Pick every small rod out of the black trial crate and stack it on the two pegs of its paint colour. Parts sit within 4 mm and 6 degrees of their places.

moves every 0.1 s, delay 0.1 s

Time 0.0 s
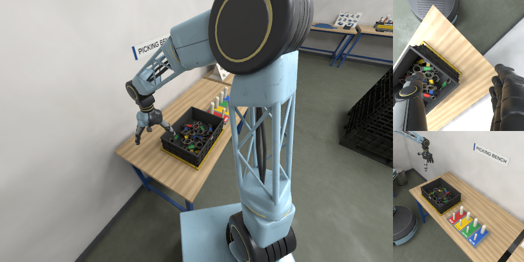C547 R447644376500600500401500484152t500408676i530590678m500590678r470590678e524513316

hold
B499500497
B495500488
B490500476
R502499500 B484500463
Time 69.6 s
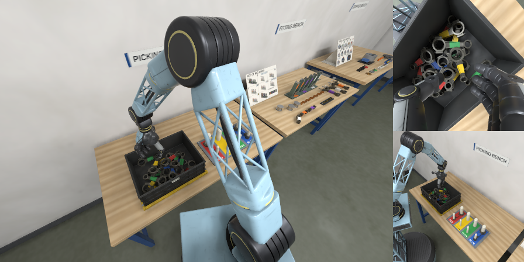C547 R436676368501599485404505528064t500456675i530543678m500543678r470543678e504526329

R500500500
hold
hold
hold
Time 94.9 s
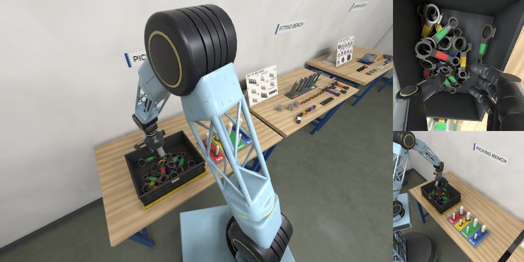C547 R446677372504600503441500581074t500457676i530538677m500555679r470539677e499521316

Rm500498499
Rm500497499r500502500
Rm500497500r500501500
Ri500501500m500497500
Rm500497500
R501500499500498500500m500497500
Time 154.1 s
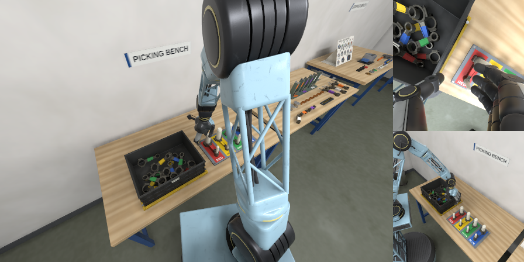C547 R508671395498600508555494584065t500455676i530542678m500543678r470542678e519514315

R475501485503523498500e489498487
R475501486503523498500e487500488
R475500486503523498500e485501489
R476500486502523497500e484501490
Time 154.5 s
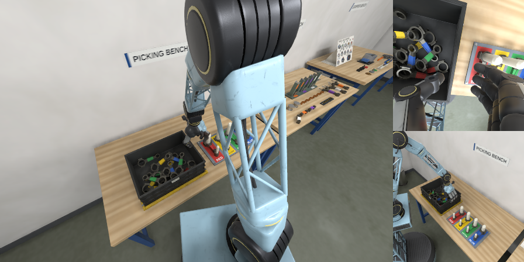C547 R498671389504599512579489561065t500455676i530542678m500543678r470542678e514513309

R473502484502523497500e482503492
R470505483502523497500e476506492
R468507482502523497500
R468509482501521497500
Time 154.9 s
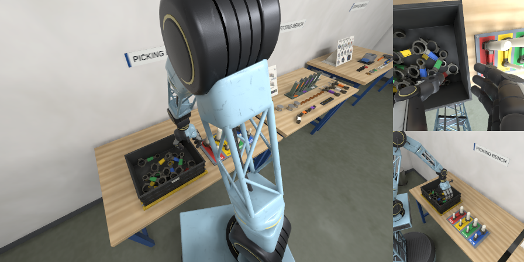C547 R487672382512598513594484531065t500455676i530542678m500543678r470542678e506514305

R470512482500516498500
R478511487500510499500
R489506493
hold
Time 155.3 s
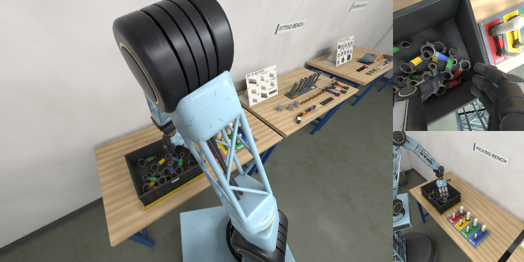C547 R476676375518598510598481508065t500455676i530542678m500543678r470542678e494518302

hold
hold
R500501500500500500500
hold
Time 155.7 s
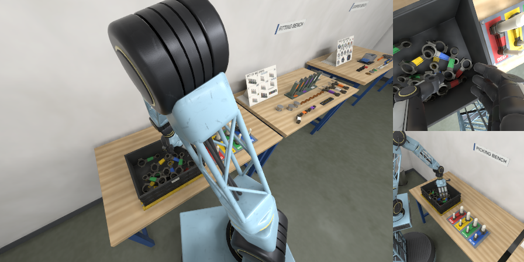C547 R475677375518598510598481508065t500455676i530542678m500543678r470542678e493519302

R500500500
hold
R500505500t500504500i500497500m500497500r500497500
R500514500501499500500t500507500i500493500m500493500r500493500
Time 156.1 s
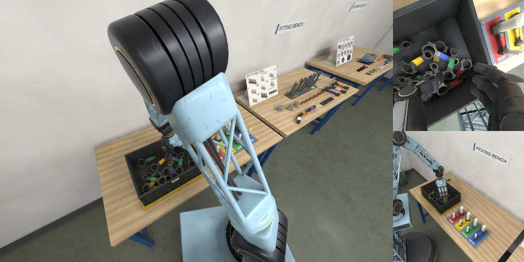C547 R475677375518598510598481507065t500455676i530542678m500543678r470542678e493519302

R500524501502499501500t500510500i500490500m500490500r500490500
R499529501503499501500t500503500i500499500m500499500r500498500
R500532501503499501500t500512498i500495499m500495499r500494499
R499533501503498501500t500502500i500498500m500498500r500498500
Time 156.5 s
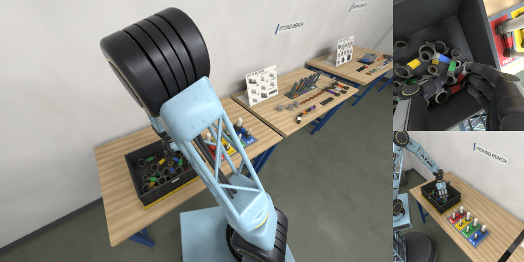C547 R475687375518598513598481508051t500462676i530536678m500536678r470535678e488523305

R499532501503498501500t500503500i500496500m500496500r500496500
R500531500503498501500t500506499i500497500m500497500r500497500
R501529500t500515496i500493499m500493499r500492498
R502525501502499501500t500499500i500499500m500499500r500500501
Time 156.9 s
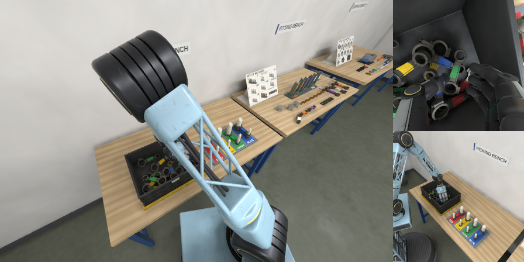C547 R475700376516597517598482510040t500469675i530532678m500532678r470531678e479530310

R502521503r500502501
R502518502t500492502m500502501
R502513502
hold
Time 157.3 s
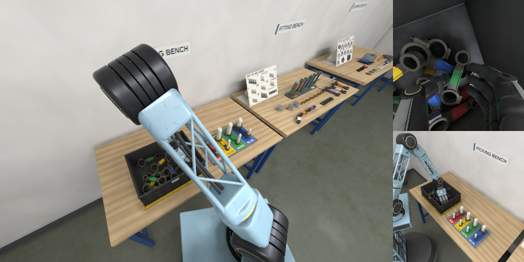C547 R475709376516597518598482510041t500467675i530531678m500531678r470531678e474536315

R500501500
hold
hold
Rt500498501
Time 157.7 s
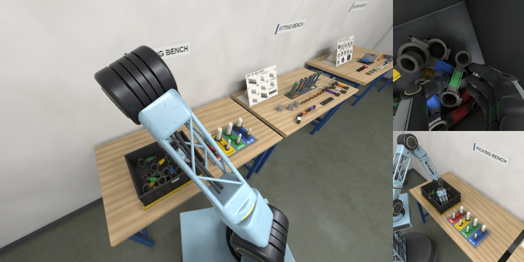C547 R475710377515597518598483510041t500467675i530531678m500532678r470531678e473537316

hold
hold
Rt500503500i500498501m500496500r500496500
Rt500505500i500496501m500495500r500494500
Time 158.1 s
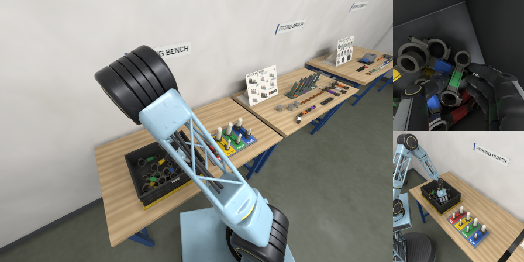C547 R475710377515597518598483510042t500467676i530531678m500532678r470531678e473537316

Rt500505500m500495500
Rt500505500i500494500m500495500r500494500
Rt500505500i500494500m500495500r500494500
Rt500500499i500499500m500495500r500494500
